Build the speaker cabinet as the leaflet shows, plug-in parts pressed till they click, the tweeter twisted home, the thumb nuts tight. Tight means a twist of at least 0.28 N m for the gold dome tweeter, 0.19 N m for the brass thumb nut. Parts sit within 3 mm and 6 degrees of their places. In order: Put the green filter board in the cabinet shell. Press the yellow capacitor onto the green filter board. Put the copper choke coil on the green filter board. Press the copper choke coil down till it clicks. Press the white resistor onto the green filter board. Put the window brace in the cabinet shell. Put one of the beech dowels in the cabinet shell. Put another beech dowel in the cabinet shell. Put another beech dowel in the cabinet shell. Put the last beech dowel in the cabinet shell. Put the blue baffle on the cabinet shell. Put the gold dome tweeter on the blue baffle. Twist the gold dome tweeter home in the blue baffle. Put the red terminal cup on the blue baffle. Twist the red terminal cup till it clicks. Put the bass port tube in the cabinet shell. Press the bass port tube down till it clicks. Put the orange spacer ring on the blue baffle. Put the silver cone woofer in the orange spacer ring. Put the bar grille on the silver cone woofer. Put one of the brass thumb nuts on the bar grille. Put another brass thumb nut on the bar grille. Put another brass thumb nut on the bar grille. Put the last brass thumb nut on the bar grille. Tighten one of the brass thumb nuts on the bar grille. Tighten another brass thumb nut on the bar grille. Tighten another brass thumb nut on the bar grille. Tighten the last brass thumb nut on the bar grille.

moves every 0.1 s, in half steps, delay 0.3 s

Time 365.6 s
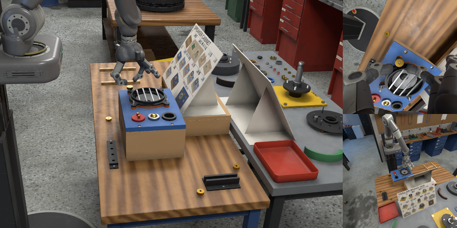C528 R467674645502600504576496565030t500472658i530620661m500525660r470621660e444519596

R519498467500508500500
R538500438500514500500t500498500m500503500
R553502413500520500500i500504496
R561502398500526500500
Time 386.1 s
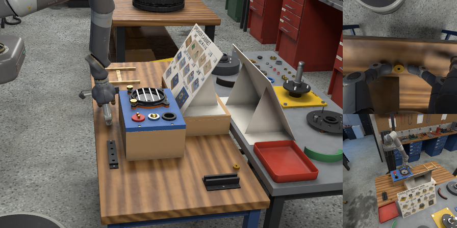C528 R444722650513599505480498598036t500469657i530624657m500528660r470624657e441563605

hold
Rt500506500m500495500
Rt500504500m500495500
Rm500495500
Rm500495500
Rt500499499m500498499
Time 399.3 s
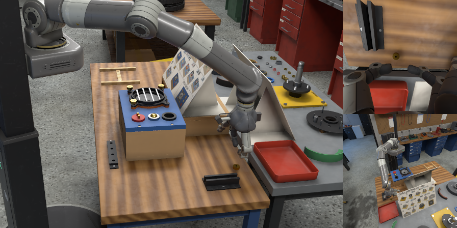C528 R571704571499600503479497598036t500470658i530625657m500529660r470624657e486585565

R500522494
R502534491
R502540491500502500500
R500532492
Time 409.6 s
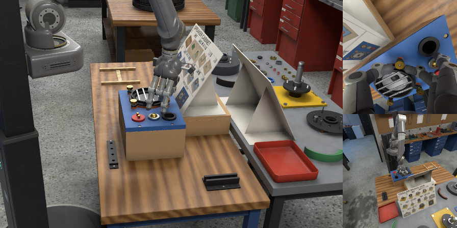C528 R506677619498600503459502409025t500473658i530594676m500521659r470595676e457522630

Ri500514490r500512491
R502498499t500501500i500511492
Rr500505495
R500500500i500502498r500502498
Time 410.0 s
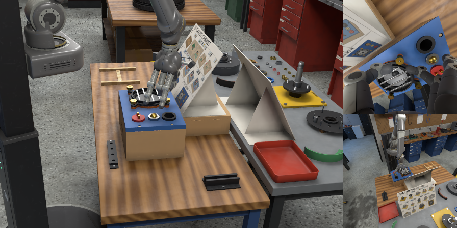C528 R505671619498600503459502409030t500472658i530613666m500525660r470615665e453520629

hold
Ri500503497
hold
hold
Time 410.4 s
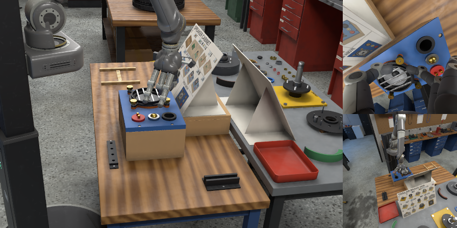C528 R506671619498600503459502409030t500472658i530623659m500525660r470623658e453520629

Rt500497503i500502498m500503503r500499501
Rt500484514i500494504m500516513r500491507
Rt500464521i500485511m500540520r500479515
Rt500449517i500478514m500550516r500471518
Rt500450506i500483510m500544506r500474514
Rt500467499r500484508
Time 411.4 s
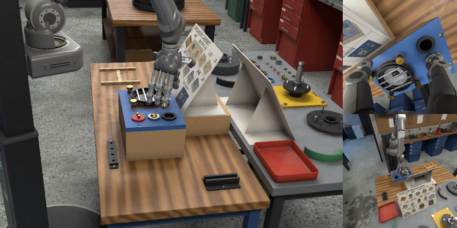C528 R505671619498600503459502409149t500412677i530591680m500584680r470592677e453520629

R497480503500482500500t500511500i500489498m500488500r500488500
R494470508498460501500t500512500m500489500r500489500
R492464515498434501500t500510499i500495497m500490499r500489499e473476479
R491468517498418501500t500508500i500492499m500489500r500489500
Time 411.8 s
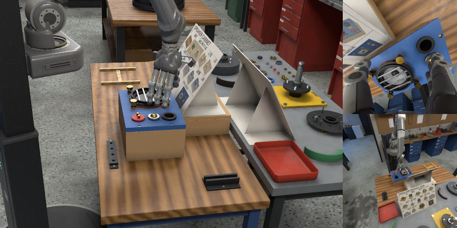C528 R505670619498600503462502407150t500412676i530585681m500585679r470585679e453519629

R490478516500408500500t500506500i500490500m500489500r500489500
R490486516500404500500t500506500i500489500m500488500r500488500
R493490512499404498500t500507500i500489500m500489500r500488500
R493490512499404498500t500507500i500489500m500489500r500488500
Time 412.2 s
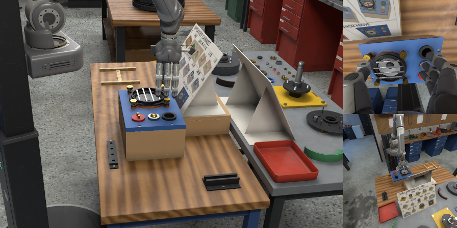C528 R503663622497600501515501401123t500424676i530574678m500571678r470571678e447515626

R493492511499404498500t500508500i500489500m500488500r500488500
R494494508499404498500t500509500i500489500m500488500r500488500
R497496505500404500500t500509500i500489500m500488500r500488500
R499498502500404500500t500510500i500488500m500488500r500488500
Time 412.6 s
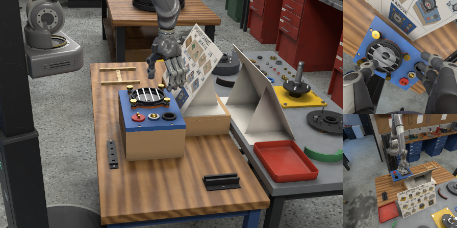C528 R502660625499600499578500438103t500431676i530561678m500558678r470557678e444512621

R499502502500404500500t500510500i500488500m500488500r500488500
R498502501501404498500t500511500i500488500m500488500r500488500
R499502498502404499500t500510500i500488500m500488500r500488500
R501504496502402499500t500511500i500488500m500487500r500488500
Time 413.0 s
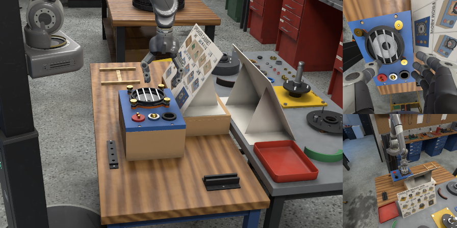C528 R501660626501600498600499508079t500441676i530547678m500543678r470543678e443511616

R505506494502402499500t500512500i500487500m500487500r500488500
R506508494500404500500t500512500i500487500m500487500r500488500
R508508491500404500500t500512500i500487500m500487500r500488500
R507508489502402501500t500513500i500487500m500494500r500494500
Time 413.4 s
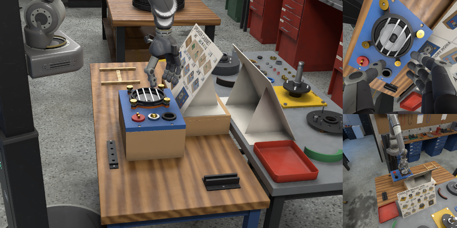C528 R501661626502600501566498575053t500452676i530533678m500529678r470529678e444511610

R509510487502402501500t500513500i500494500m500495500r500494500
R510510484502404501500t500514499i500494499
R510510484501404502500t500514500
R510510484500412500500t500505498i500496499m500497499r500497499
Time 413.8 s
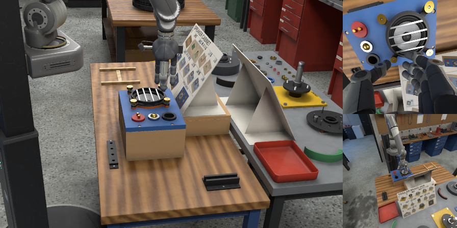C528 R503663624500600503497497600027t500466677i530518679m500517679r470518678e448513602

R510508486502426499500t500515494i500490497m500491497r500491497
R507504489500448500500t500505500i500499500m500499500r500499500
R505504494500468500500t500513496i500495498m500494498r500494498
R502502499500482500500t500497502i500504501m500504501r500504501
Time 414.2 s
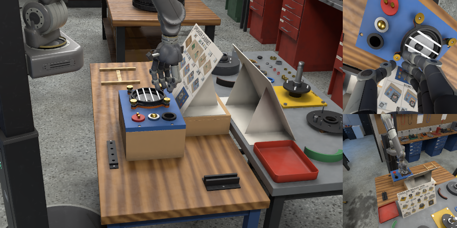C528 R505665620498600503434496575012t500479676i530514678m500514678r470514678e452516593

R499500498500492500500t500498502
R499500498
Ri500502501
R500500500500500500500
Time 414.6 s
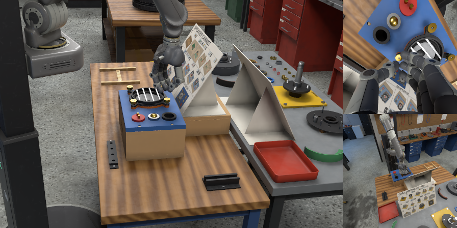C528 R506665619497600503419496558000t500487673i530510676m500510677r470510677e454518589

hold
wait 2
R500514500
R500530500
R502540499
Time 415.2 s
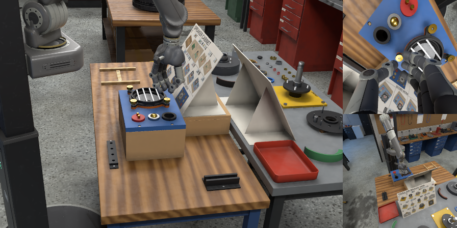C528 R506665619497600503418496557007t500483676i530514678m500513678r470513678e454518589

R502540499500508500500
R500526500500550500500
R498508501500592500500
R500508500500612500500m500502502
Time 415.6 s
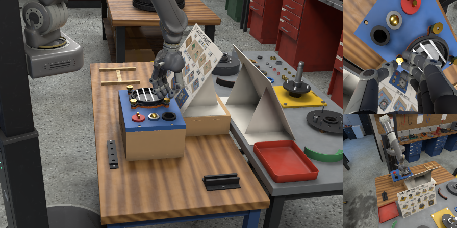C528 R506671619496600503418496557007t500483676i530514678m500513678r470513678e458521589

R499508498500618500500t500501500
R499508498498618501500m500503503
R499508498498616501500m500504503
R498508501500616500500
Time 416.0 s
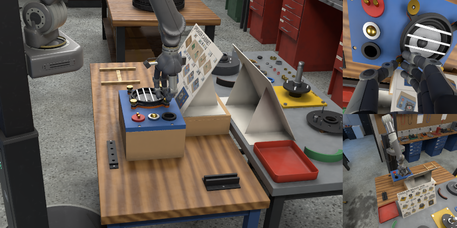C528 R506674619499600505474495597006t500483676i530514678m500512676r470514678e459521594

R498508501500618500500m500505503
R498508501498618501500m500505504
R498508501499618502500m500506504
R498508501501618502500
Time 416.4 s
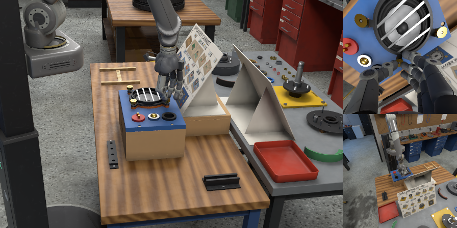C528 R506674619503600504559495581005t500483676i530514678m500512677r470514678e457518604

R498510501500616500500m500507504
R498510501498616501500
R499510502499616502500m500508504
R499510502501618502500m500508504
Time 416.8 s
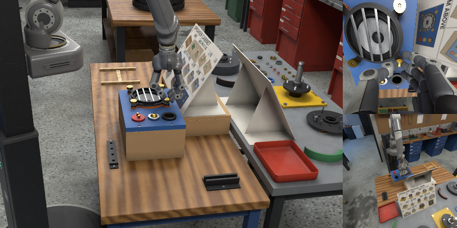C528 R506673619505600501600495504005t500484676i530514678m500512677r470514678e455518616

R498510501501618502500m500509504
R498510501501616502500
R499510502501616502500m500510504
R499510502500618500500
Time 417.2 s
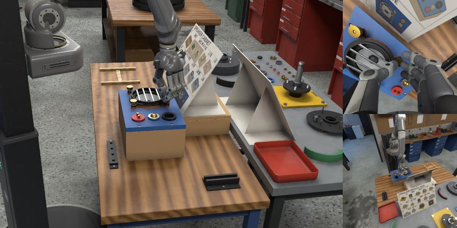C528 R506673619503600497566495425005t500484676i530514678m500512677r470514678e453519629

R500512500500618500500m500510504e504530553
R500512500501616502500e506532548
R500512500501616502500m500510505
R498512501500618500500
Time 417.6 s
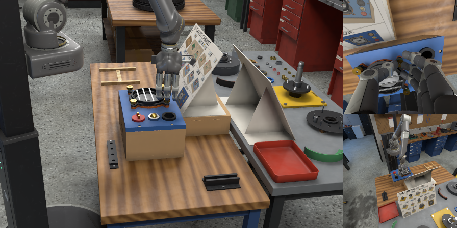C528 R506673619500600495495495400006t500484676i530514678m500513677r470514678e452524642

R498512501500618500500m500511505
R498512501502616499500
R498510501502608499500
R499502502500562500500m500511505
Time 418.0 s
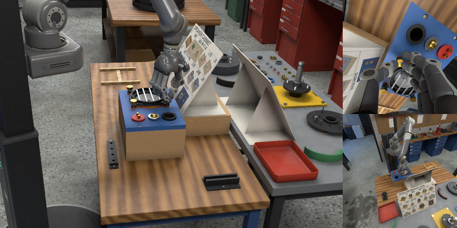C528 R506673619496600497419495442006t500484676i530514678m500513678r470514678e451531654

R499494502500506500500
R497494503502448499500
R498496501502404499500m500496498
R500500500500388500500m500492496
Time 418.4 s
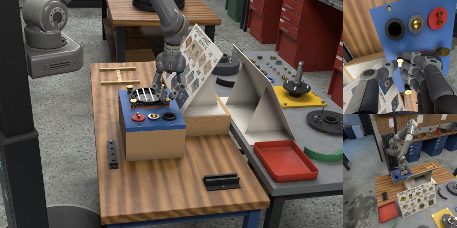C528 R506673619495600500400495508011t500484676i530514678m500518681r470514678e451537662

R501500502500386500500m500492496
R499500502500386500500m500495498
R498500501500386500500
R498500501500386500500
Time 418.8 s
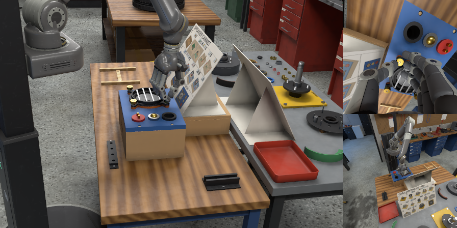C528 R506672619496600497419495441010t500484676i530514678m500517680r470514678e451531655

R500498500500386500500
R500498500502386499500
R498500499502386499500
R498500499500386500500
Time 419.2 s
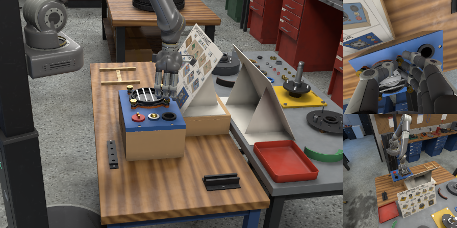C528 R506672619499600495495495400007t500484676i530514678m500514678r470514678e451524644

R500500500500386500500
R500500500500388500500
R499500496500388500500
R499500498500386500500
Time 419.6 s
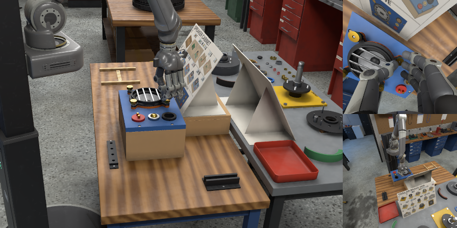C528 R506672619503600497574495433007t500484676i530514678m500514678r470514678e452519632

R500500500500386500500
R499500498501386502500
R501500498501386502500
R501500498500388500500
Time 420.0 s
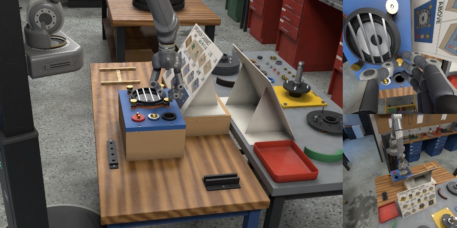C528 R506672619505600500599495515007t500484676i530514678m500514678r470514678e453517619

R500500500500388500500
R500500500501386502500
R502500499501386502500
R502500499500386500500
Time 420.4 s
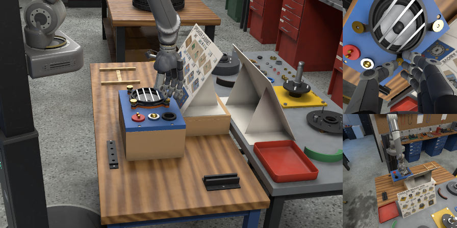C528 R506672619503600503561496579007t500484676i530514678m500514678r470514678e455517608

R500502500500386500500
R500502500500386500500
R502500499500394500500
R501500502500434500500
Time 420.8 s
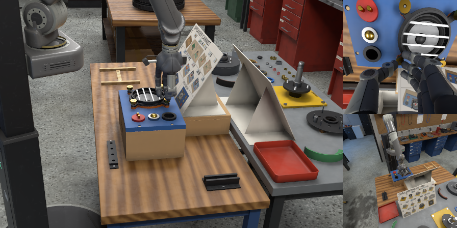C528 R506672619499600503467496594007t500484676i530514678m500514678r470514678e457519597

R501500502
hold
hold
R499508498
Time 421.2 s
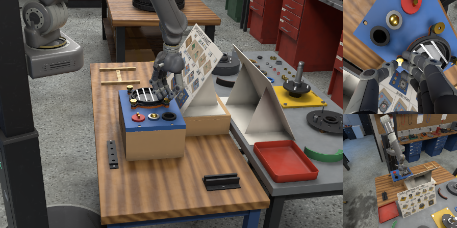C528 R506672619497600502418496557007t500484676i530514678m500514678r470514678e459522590

R500516500501508502500
R500512500501550502500
R500510500500594500500
R500510500499612498500m500501501
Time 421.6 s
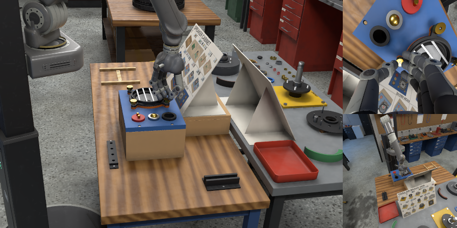C528 R506673619496600502419496558006t500484676i530514678m500514678r470514678e459522590

R500508500499618498500
R502508499500618500500m500502502
R501508498500618500500
R499508498498618501500m500503502
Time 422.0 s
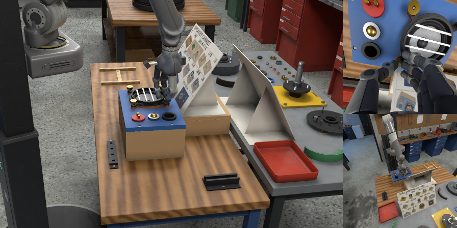C528 R506674619499600504474495596006t500484676i530514678m500513677r470514678e459521595

R500508500498616501500
R500508500500618500500m500503503
R498508501500618500500m500504503
R498508501499616502500
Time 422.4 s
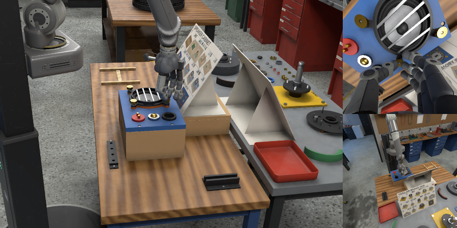C528 R506674619503600504559496581006t500484676i530514678m500513677r470514678e457518605

R498510501499618502500t500499500
R498510501500618500500m500505503
R498510501500616500500
R498510501501616502500
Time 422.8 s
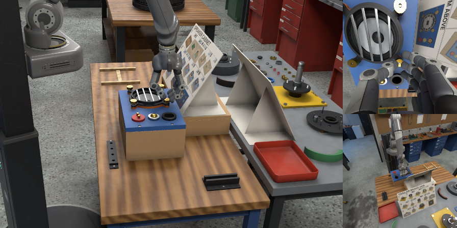C528 R506674619504600500600496505005t500484676i530514678m500512677r470514678e455518617

R498510501501618502500t500501500m500506503
R498510501501618502500t500501500
R499510502501618502500
R499510502501618502500m500507503
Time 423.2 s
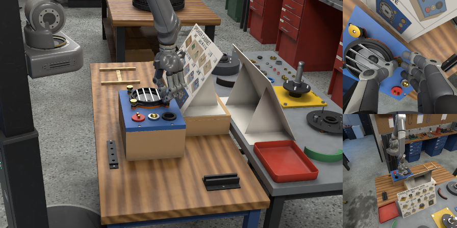C528 R506674619504600497567495426006t500483676i530514678m500513677r470514678e453520630

R498512501501618502500
R498512501501616502500m500506503
R499510502501616502500m500507504
R501510502500618500500
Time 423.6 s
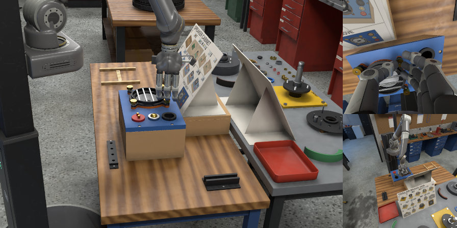C528 R506673619500600496484496401006t500484676i530514678m500514677r470514678e452524643

R498512501500618500500
R498512501500616500500
R501510502500608500500
R501502502500562500500m500508504
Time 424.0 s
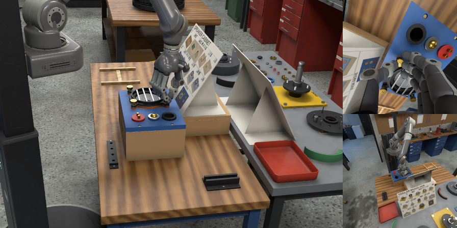C528 R506673619496600497419495441006t500484676i530514678m500514678r470514678e451532655

R501494502502506499500e496490495
R499494502502448499500m500506502e498470471
R498496501499406498500m500497498
R500498500499388498500m500494497
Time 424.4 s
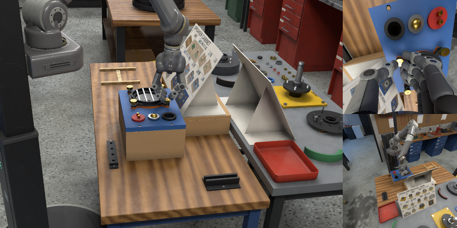C528 R506673619495600500400495507010t500484676i530514678m500518680r470514678e451539664

R500498500500386500500
R500500500500386500500
R498500501500386500500
R499500502500386500500
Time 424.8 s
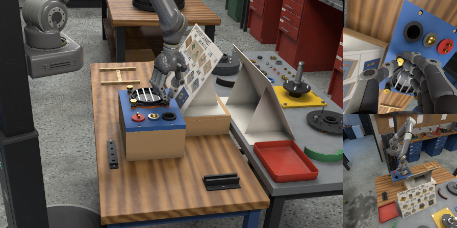C528 R506672619497600497420496441009t500484676i530514678m500516679r470514678e450532656

R500500500500386500500
R500500500500386500500
R498498499500386500500
R498498499500386500500
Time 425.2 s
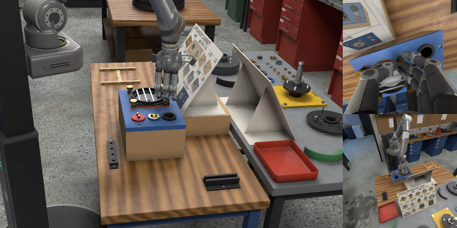C528 R506673619500600495495495400007t500484676i530514678m500515678r470514678e451525645

R500500500502386499500
R500500500501388502500
R499500498500388500500
R499500498500386500500
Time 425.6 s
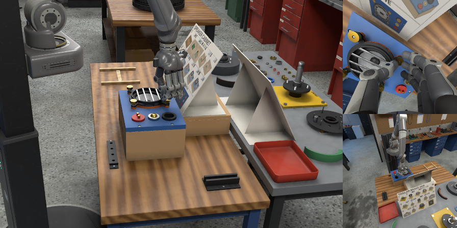C528 R506672619504600496574495433007t500484676i530514678m500515678r470514678e452520633

R499500498500386500500
R501500498501386502500
R501500498501388502500
R502500499500388500500
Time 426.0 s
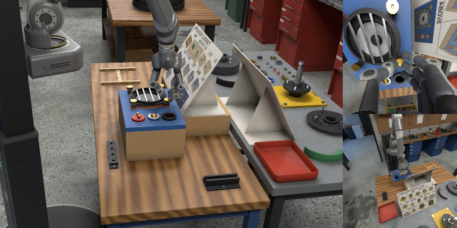C528 R505672619505600500599495515007t500484676i530514678m500515678r470514678e453517620

R500500500500386500500
R500500500501386502500
R500502500501386502500
R502502499502386499500
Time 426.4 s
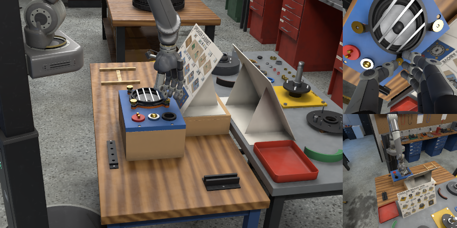C528 R506672619503600503552496585007t500484676i530514678m500515678r470514678e455517608

R502500499502386499500
R500500500500386500500
R500500500500394500500
R501500502500436500500
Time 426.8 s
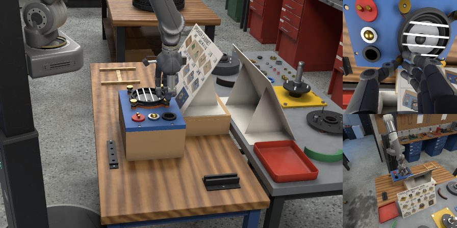C528 R506673619499600504467496594007t500484676i530514678m500515678r470514678e457520597

R500500500500480500500
R500500500
R500500500
R500502500
